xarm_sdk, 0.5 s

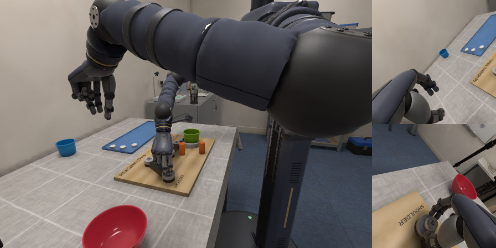R 381 74 803, 0 -1 -100, -2 100 -1, 33, tips 15 23 125, 24 71 125, 7 71 126, -10 40 65, -22 40 58. L 520 241 1075, 10 -9 -99, -76 64 -14, 35, tips 15 -21 125, 24 -72 126, 6 -72 126, -10 -40 66, -21 -39 60. Base. Camera 320 685 1185, -2 -95 -32, -100 2 -2
right.set_servo_cartesian([380.8, 73.6, 803.2, -179.5, 0.2, -179.0])
right.set_gripper_position(289)
right.move_thumb(15.2, 23.1, 124.7)
right.move_index(23.8, 70.7, 125.4)
right.move_middle(6.6, 70.8, 125.7)
right.move_ring(-9.8, 39.7, 64.9)
right.move_little(-21.6, 39.7, 57.9)
left.set_servo_cartesian([520.3, 240.8, 1074.6, -172.1, 0.0, -129.9])
left.set_gripper_position(314)
left.move_thumb(15.5, -21.4, 124.6)
left.move_index(23.5, -72.0, 125.7)
left.move_middle(6.4, -71.8, 125.5)
left.move_ring(-10.2, -40.1, 65.7)
left.move_little(-21.1, -38.8, 59.5)
base.move(0.0, 0.0, 0.0)

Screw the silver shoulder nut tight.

right.set_servo_cartesian([382.8, 75.1, 803.6, -179.8, -0.1, -134.5])
right.set_gripper_position(285)
right.move_thumb(15.1, 23.2, 124.7)
right.move_index(23.8, 70.8, 125.3)
right.move_middle(6.5, 70.2, 125.6)
right.move_ring(-9.8, 39.8, 65.1)
right.move_little(-21.4, 38.7, 59.7)
left.set_servo_cartesian([520.1, 240.8, 1074.8, -172.1, -0.1, -129.9])
left.move_thumb(15.5, -20.7, 124.6)
left.move_index(23.6, -72.4, 125.7)
left.move_ring(-10.3, -41.0, 65.2)
left.move_little(-20.7, -38.8, 59.5)
